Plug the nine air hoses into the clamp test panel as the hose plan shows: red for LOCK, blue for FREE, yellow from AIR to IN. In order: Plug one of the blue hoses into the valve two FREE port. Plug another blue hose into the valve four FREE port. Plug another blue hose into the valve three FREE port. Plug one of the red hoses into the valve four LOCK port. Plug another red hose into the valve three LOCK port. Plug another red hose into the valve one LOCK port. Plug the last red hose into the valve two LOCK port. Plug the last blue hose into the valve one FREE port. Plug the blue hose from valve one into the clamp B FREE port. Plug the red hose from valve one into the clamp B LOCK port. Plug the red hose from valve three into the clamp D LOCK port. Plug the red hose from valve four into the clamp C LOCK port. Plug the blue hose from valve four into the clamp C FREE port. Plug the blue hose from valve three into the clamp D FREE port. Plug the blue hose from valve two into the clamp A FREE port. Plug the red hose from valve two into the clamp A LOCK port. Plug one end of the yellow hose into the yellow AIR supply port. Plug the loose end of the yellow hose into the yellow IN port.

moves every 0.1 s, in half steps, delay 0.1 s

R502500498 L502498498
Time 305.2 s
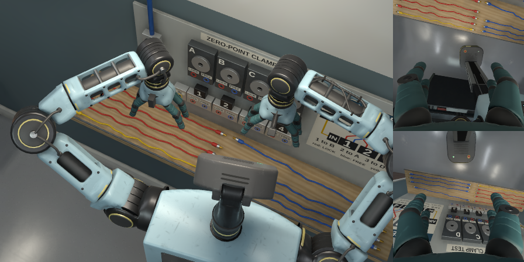C556 R555761428500600500404500528112t519434631i519566631m481566631r481434631e616722384 L484768445500600500596500472112t519566631i519434631m481434631r481566631e420726405

B498504498
B494513493
B488526486
B482538479
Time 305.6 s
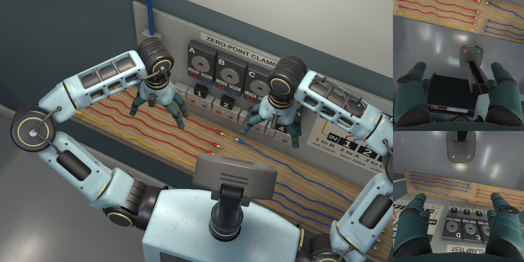C556 R554761427499600500404499530112t519434631i519566631m481566631r481434631e614722383 L484768445499600500596500471112t519566631i519434631m481434631r481566631e418726405

R482496494 B477548473
B474554470
B473557469
B474556470
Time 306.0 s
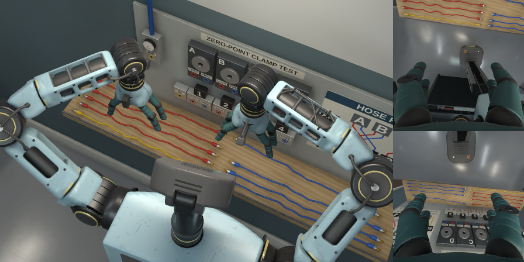C556 R536761420500600500407500537112t519434631i519566631m481566631r481434631e596722374 L467768444500600500593500464112t519566631i519434631m481434631r481566631e402727409

B477551472
B481542476
L508500497 B485531482
B491518490
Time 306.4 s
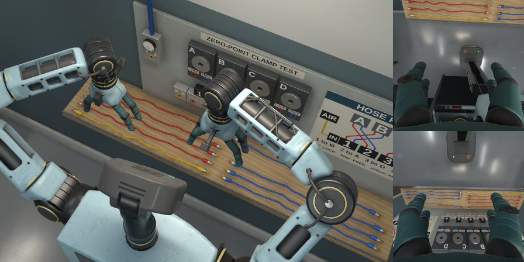C556 R520761417500600500410500544112t519434631i519566631m481566631r481434631e576722364 L452768445500600500590500457112t519566631i519434631m481434631r481566631e386726416

hold
hold
hold
hold
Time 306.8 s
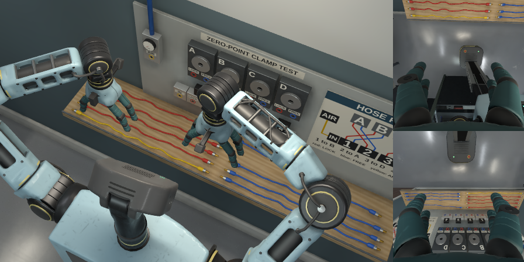C556 R519761416500600500411500545112t519434631i519566631m481566631r481434631e571722362 L452768445500600500590500456112t519566631i519434631m481434631r481566631e382725417

hold
hold
hold
hold
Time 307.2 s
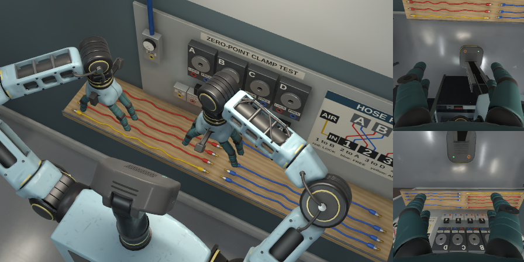C556 R518761416500600500411500545112t519434631i519566631m481566631r481434631e571722362 L451768445500600500590500456112t519566631i519434631m481434631r481566631e381726417

hold
E500499
E495486
E488465
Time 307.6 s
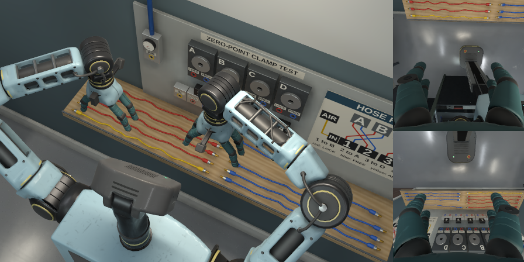C556 R519761416500600500411500545112t519434631i519566631m481566631r481434631e571722362 L452768445500600500590500456112t519566631i519434631m481434631r481566631e381726417

E482449
E483450
hold
hold
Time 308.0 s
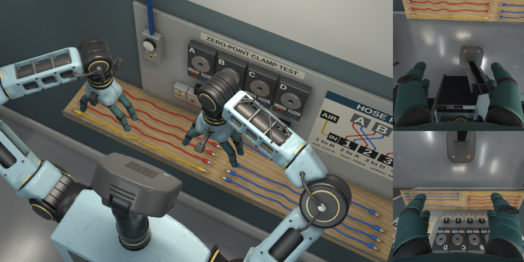C556 R518761416500600500411500545112t519434631i519566631m481566631r481434631e571722362 L451768445500600500590500456112t519566631i519434631m481434631r481566631e381726417

hold
hold
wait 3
R500502496 L501502497
R501510497e500512500 L501510497e501512502
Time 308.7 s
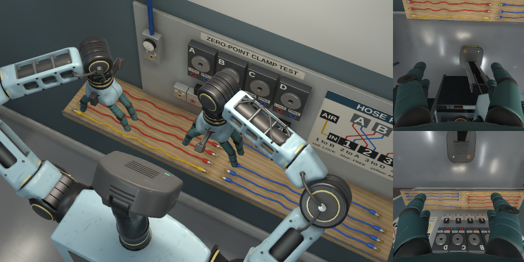C556 R518761416500600500411500545112t519434631i519566631m481566631r481434631e571722362 L451768445500600500590500456112t519566631i519434631m481434631r481566631e381726417

R501526497e500528500 L500526496e501526502
R501544497e501544502 L500542496e500544500
R501558497e503556501 L500558496e498554501
R500566496e504560503 L501566497e499558503
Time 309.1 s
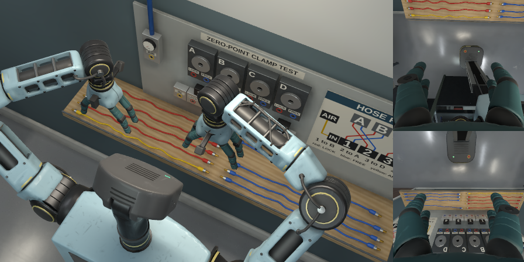C556 R518765416500600500411500545112t519434631i519566631m481566631r481434631e571725362 L451771445500600500590500456112t519566631i519434631m481434631r481566631e381730417

R501562497e503558501 L501562497e501558502
R501556497e501556502 L501556497e501556502
R501552497e500556500 L501552497e500554500
R500554496e501556502 L501554497e500554500
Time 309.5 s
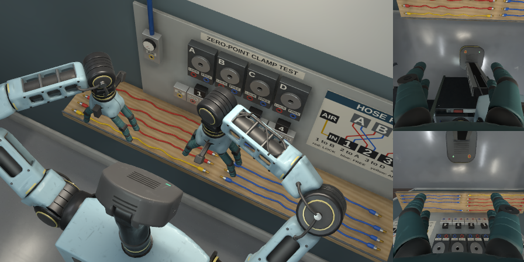C556 R518775416500600500411500545112t519434631i519566631m481566631r481434631e571735363 L451782445500600500590500456112t519566631i519434631m481434631r481566631e381739417

R500554496e501556502 L501554497e502554499
R501554497e500556500 L499554498e500554500
R501554497e498556501 L498552496e500554500
R501554497e498556501 L500552496e500554500
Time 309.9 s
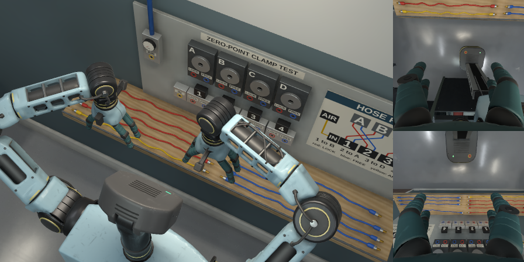C556 R518784416500600500411500545112t519434631i519566631m481566631r481434631e571744363 L451791445500600500590500456112t519566631i519434631m481434631r481566631e381748417

R500548496e498554501 L500548496e502554499
R500536496e496546500 L501536497e504546500
hold
hold
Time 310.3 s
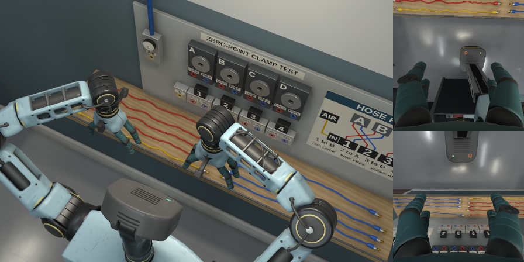C556 R518792416500600500411500545112t519434631i519566631m481566631r481434631e571752362 L451799445500600500590500456112t519566631i519434631m481434631r481566631e381757417

hold
hold
hold
L506502495497496495500
L519504493490488480500
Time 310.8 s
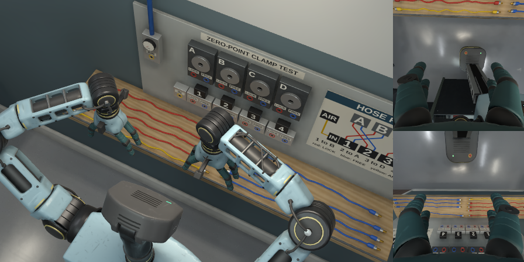C556 R518793416500600500411500545112t519434631i519566631m481566631r481434631e571754362 L451800445500600500590500456112t519566631i519434631m481434631r481566631e381758417

L538504490478474460500e479528506
L558496491463458438500e469546509
R499500498 L581480496443440417500e459564512
L594452509422422401500e452586515
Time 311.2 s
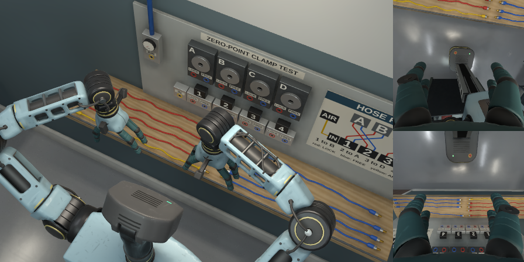C556 R518793416500600500411500545112t519434631i519566631m481566631r481434631e571754362 L457800444518598491592480467112t519566631i519434631m481434631r481566631e378762418

L598416536395406387500e448606517
L583382577365394377500e449630519
L550362632334386373500e455652518
L500374694302388371500e468668516
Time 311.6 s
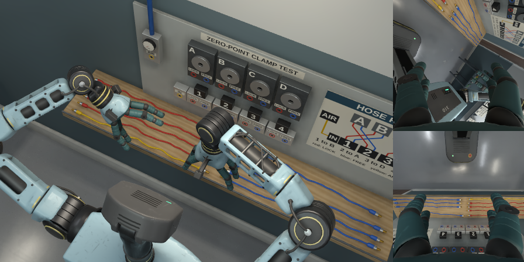C556 R518793416500600500411500545112t519434631i519566631m481566631r481434631e571754362 L473789448576558472565431533112t519566631i519434631m481434631r481566631e371776420

L450424750275398371500e484684512
L414512786253414371500e505692511
L402610788241432374500e524686508
L411688756242448376500
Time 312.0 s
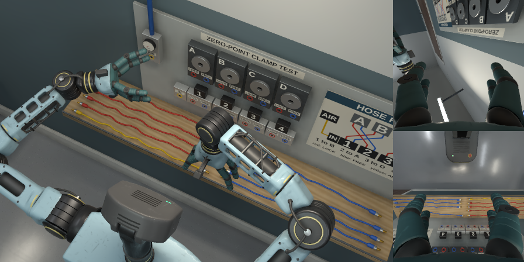C556 R518793416500600500411500545112t519434631i519566631m481566631r481434631e571754362 L470771484596475513488505599112t519566631i519434631m481434631r481566631e367803423

L432726706254460383500
L460730645273468389500e559610515
L489718586293472397500e562586521
L518698531312476410500e561568523
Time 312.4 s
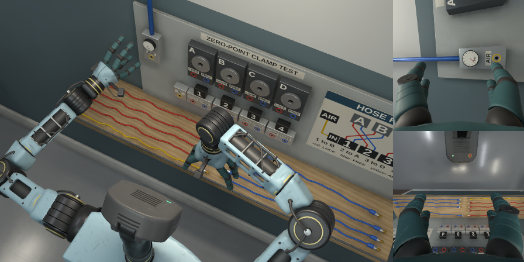C556 R518793416500600500411500545112t519434631i519566631m481566631r481434631e571754362 L456802524566484574515599508112t519566631i519434631m481434631r481566631e373825424

L541674488332482423500e559554524
L556644461353488439500
L558610446378492453500
L554578442404496469500
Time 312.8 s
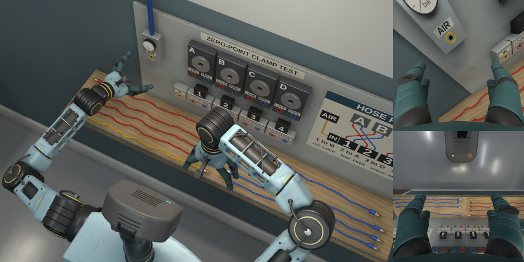C556 R518793416500600500411500545112t519434631i519566631m481566631r481434631e571754362 L460833527561532572557546432112t519566631i519434631m481434631r481566631e382835427

L540550451432498480500
L525526465459500489500
L512510483
hold
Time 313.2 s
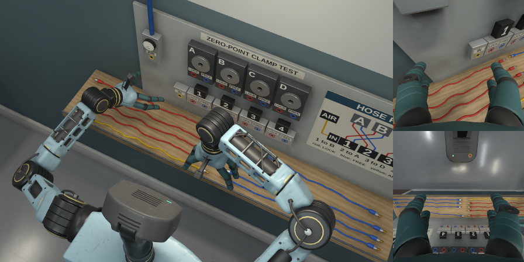C556 R518793416500600500411500545112t519434631i519566631m481566631r481434631e571754362 L468845519566552554562503422112t519566631i519434631m481434631r481566631e387838430

hold
L501498497
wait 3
L500498496
L501496493
hold
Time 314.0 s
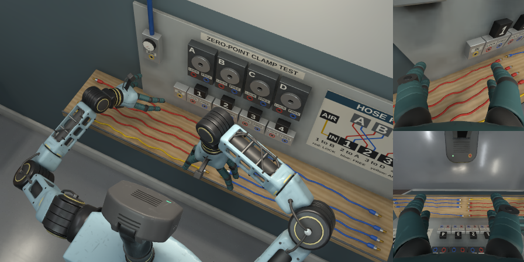C556 R518793416500600500411500545112t519434631i519566631m481566631r481434631e571754362 L468845518567553553562500421112t519566631i519434631m481434631r481566631e388838430

hold
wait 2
R501500497
R498504501502500504500
R494510505502502508500e510520515
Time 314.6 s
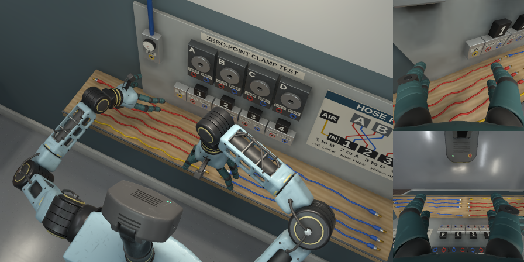C556 R518793416500600500411500545112t519434631i519566631m481566631r481434631e571754362 L468845517567553553562500421112t519566631i519434631m481434631r481566631e387838430

R488516512503504514500e518536527
R483522520501506520500e525552537
R478528527503510528500e529564541
R474530533503514534500e533580544
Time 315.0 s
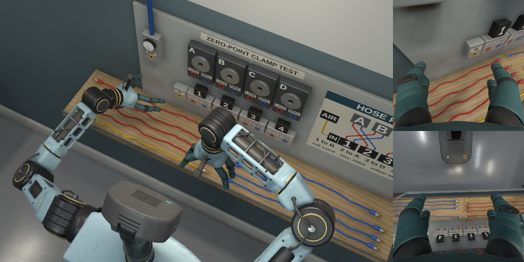C556 R516796419492600501412493547112t519434631i519566631m481566631r481434631e573758365 L468845517567553553562500421112t519566631i519434631m481434631r481566631e387838430

R473532536503520541500e537598544
R476532541501526547500e539616543
R483534546500534554500e538630537
R493534553497542557500e536642527
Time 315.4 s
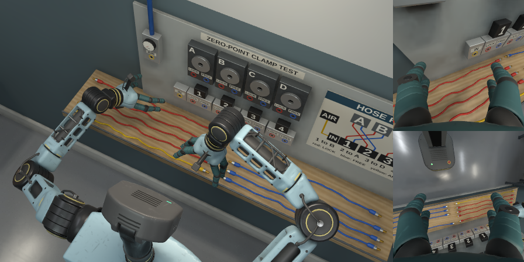C556 R511801425470595504422473556112t519434631i519566631m481566631r481434631e578772373 L468845517567553553562500421112t519566631i519434631m481434631r481566631e387838430

R507536559495550563500e531652514
R522538563490558565500e526660498 L501498497e505504502
R541544565486564565500e520664481 Le504498503
R562554565481570565500e512664465
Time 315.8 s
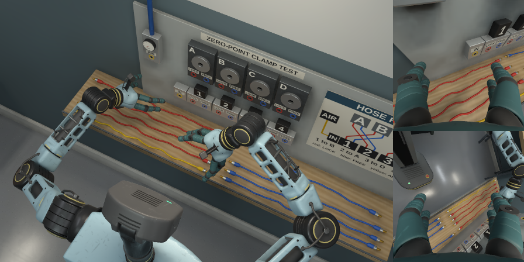C556 R511806436442580513453454576112t519434631i519566631m481566631r481434631e584796376 L468845517567553553562500421112t519566631i519434631m481434631r481566631e387838430

R582568562477576561500e504658449
R599582556475580557500e497650435
R613594544472580552500e491636424
R623604533469580546500e485622416
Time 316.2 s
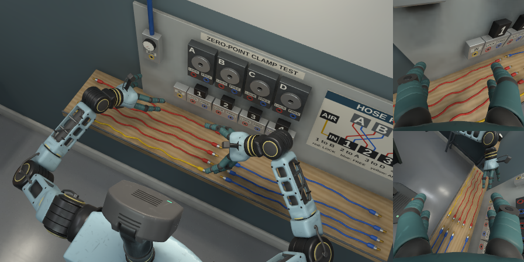C556 R524817447427560532505458590112t519434631i519566631m481566631r481434631e585822369 L469845517567553553562500421112t519566631i519434631m481434631r481566631e387838430

R625612518469576540500e481604413
R623616506469572536500e479588412
R616612491471566528500e478572415
R607604482473558522500e479556421
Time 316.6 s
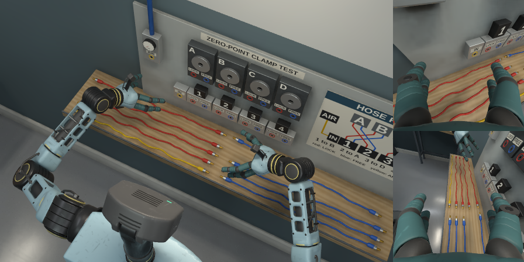C556 R544834451432551553551480584112t519434631i519566631m481566631r481434631e583840355 L469845517567553553562500421112t519566631i519434631m481434631r481566631e387838430

R593592476477550516500e482542433
R574576474479540512500e484530445
R556558477484530508500e488522459
R534536483491520504500
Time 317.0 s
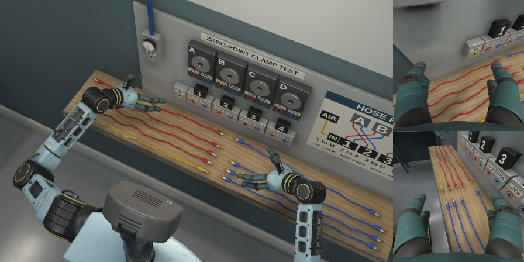C556 R560849447443552564573497568112t519434631i519566631m481566631r481434631e580848343 L469845517567553553562500421112t519566631i519434631m481434631r481566631e387838430

R518518491
hold
hold
hold
hold
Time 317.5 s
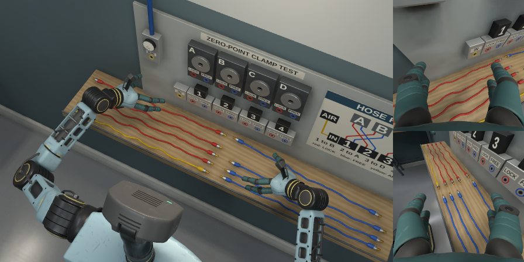C556 R563853446447553566578500563112t519434631i519566631m481566631r481434631e579850339 L469845517567553553562500421112t519566631i519434631m481434631r481566631e387838430

hold
hold
R498498496
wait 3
R500508496501502502500t500504500i500495500m500495500r500505500 L512498492t500495500i500505500m500505500r500495500
R497520495502506504500t500512500i500488500m500488500r500512500 L526498485t500488500i500512500m500512500r500488500
R496540493507510505500t500512500 L552498470t500488500i500512500m500512500r500488500
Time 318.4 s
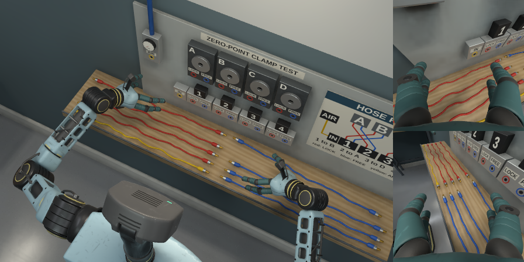C556 R563853446447553566578500563111t519436631i519564631m481564631r481436631e579850339 L469845517567553553562500422111t519563631i519436631m481436631r481564631e387838430

R494558492511516508500t500511500i500489500m500489500r500511500 L575498458498500501500t500489500i500511500m500511500r500489500
R493572490513518509500t500511500i500489500m500489500r500511500 L591498450t500489500i500511500m500511500r500489500
R493576490514520511500t500511500i500489500m500489500r500511500 L595498448t500489500i500511500m500511500r500489500
R494564492513516507500t500511500i500489500m500489500r500511500 L579498456t500489500i500511500m500511500r500489500
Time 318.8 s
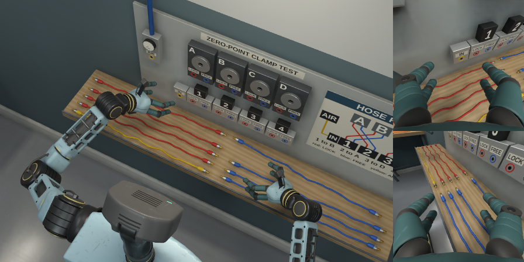C556 R562863445450547573583500556082t519452631i519550632m481550632r481450632e574854333 L481845511566554552562500422082t519548631i519450631m481450631r481550631e392841431

R495546494509512504500t500511500i500489500m500489500r500511500 L558498469t500489500i500511500m500511500r500489500
R496524496t500511500i500489500m500489500r500511500 L532500480t500489500i500511500m500511500r500489500
R498510496t500511500i500489500m500489500r500511500 Lt500489500i500511500m500511500r500489500
Rt500512500i500488500m500488500r500511500 Lt500488500i500512500m500512500r500488500
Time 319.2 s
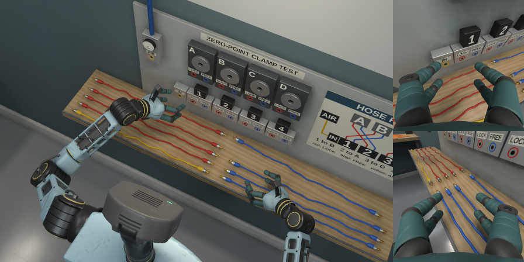C556 R561870445454541578586500551056t519465631i519537632m481537632r481463632e569858328 L491845506566554552562500422056t519535631i519463631m481463631r481537632e398844433

Rt500512500i500488500m500488500r500512500 L499498498t500488500i500512500m500512500r500488500
Rt500513499i500488499m500488499r500512499 Lt500487500i500512500m500512500r500487500
Rt500506499i500487499m500487499r500513499 Lt500494499i500513499m500513499r500487499
Rt500506500i500494500m500494500r500506500 Lt500495499i500506499m500506499r500494499
